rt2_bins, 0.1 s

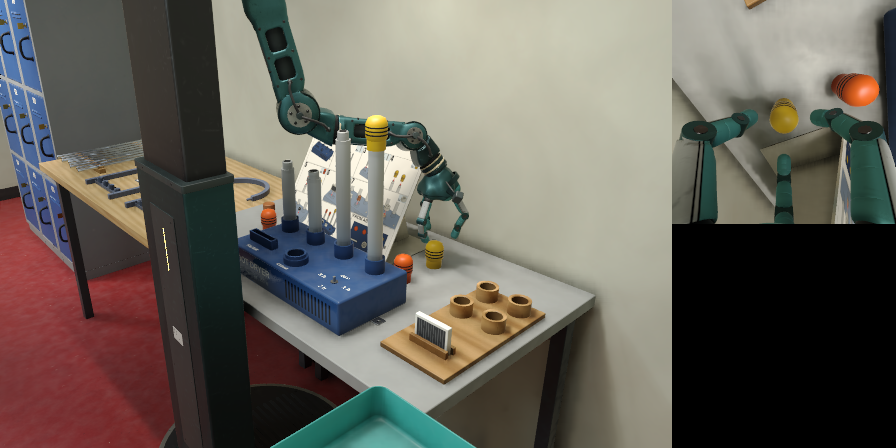R 409 -220 93, 0 0 -100, -64 77 0, 70, tips 0 -44 153, 38 22 152, -37 21 153. Base. Camera -593 -1099 676, 57 72 -39, 78 -62 -1

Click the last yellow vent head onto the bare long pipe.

0 128 128 124 128 128 128 139 128 130 128 126 127 128 130 127 128 128 128 128
